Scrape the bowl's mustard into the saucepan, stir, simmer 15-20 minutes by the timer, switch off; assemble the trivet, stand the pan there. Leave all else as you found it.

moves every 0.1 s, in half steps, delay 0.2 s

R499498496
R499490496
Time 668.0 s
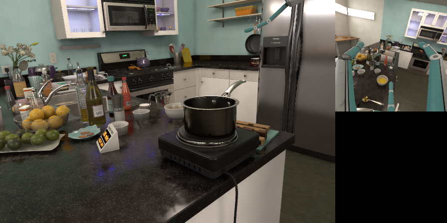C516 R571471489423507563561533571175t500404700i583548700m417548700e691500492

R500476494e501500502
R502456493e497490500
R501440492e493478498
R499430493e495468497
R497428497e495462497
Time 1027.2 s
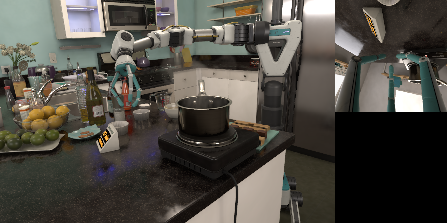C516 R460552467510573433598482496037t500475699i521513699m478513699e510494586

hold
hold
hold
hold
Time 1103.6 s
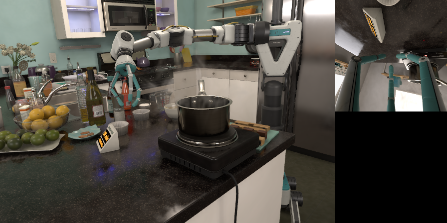C516 R460552467510573433598482496037t500475699i521513699m478513699e510494586

hold
hold
hold
hold
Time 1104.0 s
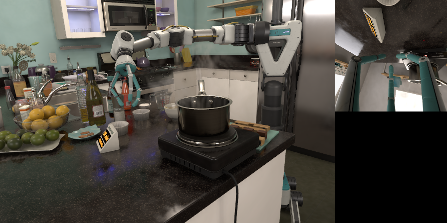C516 R460552467510573433598482496037t500475699i521513699m478513699e510494586

hold
hold
hold
hold
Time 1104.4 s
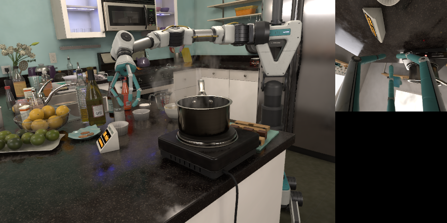C516 R460552467510573433598482496037t500475699i521513699m478513699e510494586

hold
hold
hold
hold
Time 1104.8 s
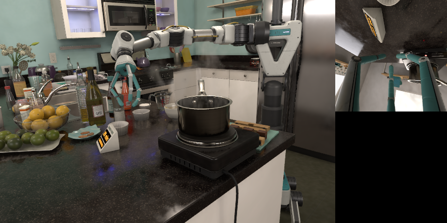C516 R460552467510573433598482496037t500475699i521513699m478513699e510494586

hold
hold
hold
hold
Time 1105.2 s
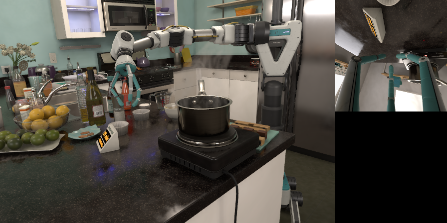C516 R460552467510573433598482496037t500475699i521513699m478513699e510494586

hold
hold
hold
hold
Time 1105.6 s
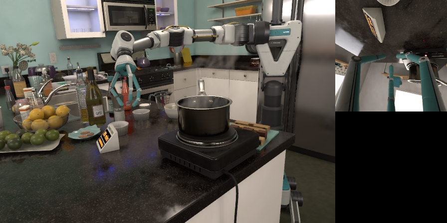C516 R460552467510573433598482496037t500475699i521513699m478513699e510494586

hold
hold
hold
hold
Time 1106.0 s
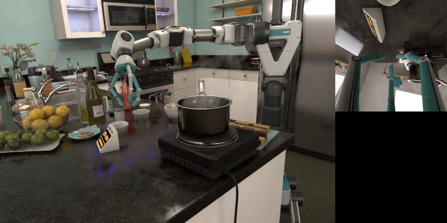C516 R460552467510573433598482496037t500475699i521513699m478513699e510494586

hold
hold
hold
hold
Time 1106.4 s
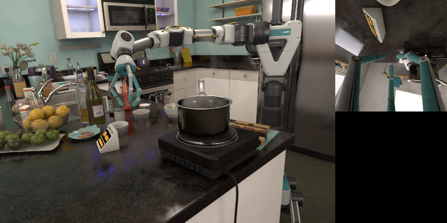C516 R460552467510573433598482496037t500475699i521513699m478513699e510494586

hold
hold
hold
hold
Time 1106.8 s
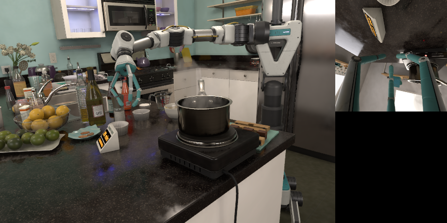C516 R460552467510573433598482496037t500475699i521513699m478513699e510494586

hold
hold
hold
hold
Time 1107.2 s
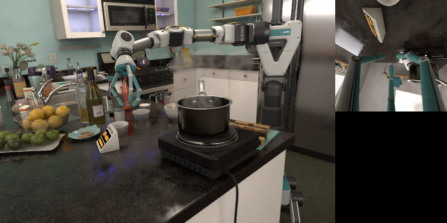C516 R460552467510573433598482496037t500475699i521513699m478513699e510494586

hold
hold
hold
hold
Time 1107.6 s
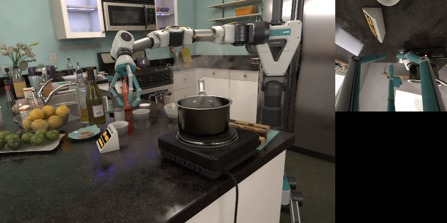C516 R460552467510573433598482496037t500475699i521513699m478513699e510494586

hold
hold
hold
hold
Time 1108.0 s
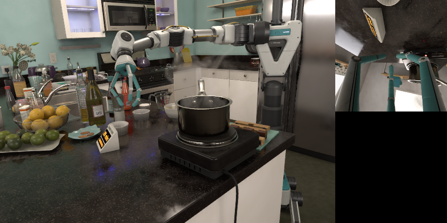C516 R460552467510573433598482496037t500475699i521513699m478513699e510494586

hold
hold
hold
hold
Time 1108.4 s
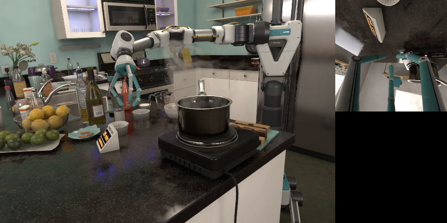C516 R460552467510573433598482496037t500475699i521513699m478513699e510494586

hold
hold
hold
hold
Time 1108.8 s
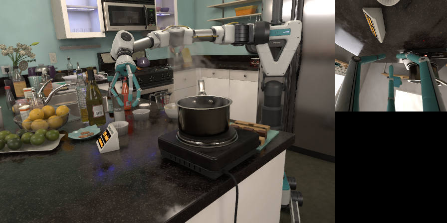C516 R460552467510573433598482496037t500475699i521513699m478513699e510494586

hold
hold
hold
hold
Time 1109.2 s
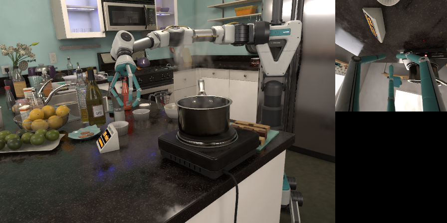C516 R460552467510573433598482496037t500475699i521513699m478513699e510494586

hold
hold
hold
hold
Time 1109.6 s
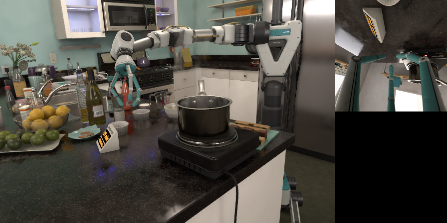C516 R460552467510573433598482496037t500475699i521513699m478513699e510494586

hold
hold
hold
hold
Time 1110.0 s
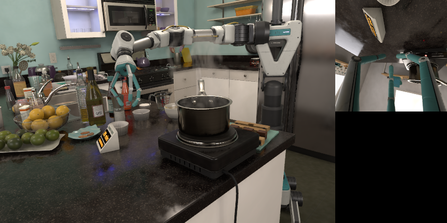C516 R460552467510573433598482496037t500475699i521513699m478513699e510494586

hold
hold
hold
hold
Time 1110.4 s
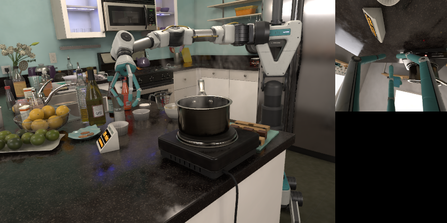C516 R460552467510573433598482496037t500475699i521513699m478513699e510494586

hold
hold
hold
hold
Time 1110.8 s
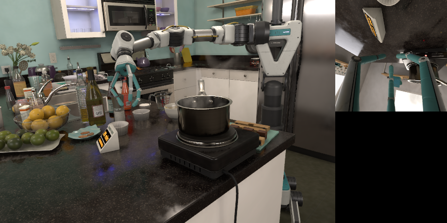C516 R460552467510573433598482496037t500475699i521513699m478513699e510494586

hold
hold
hold
hold
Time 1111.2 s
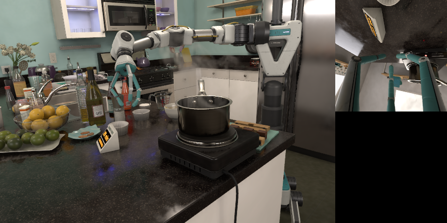C516 R460552467510573433598482496037t500475699i521513699m478513699e510494586

hold
hold
hold
hold
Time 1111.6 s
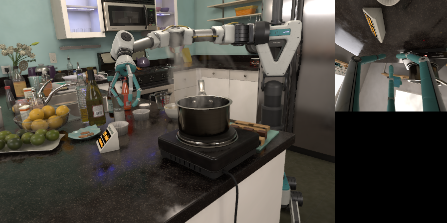C516 R460552467510573433598482496037t500475699i521513699m478513699e510494586

hold
hold
hold
hold
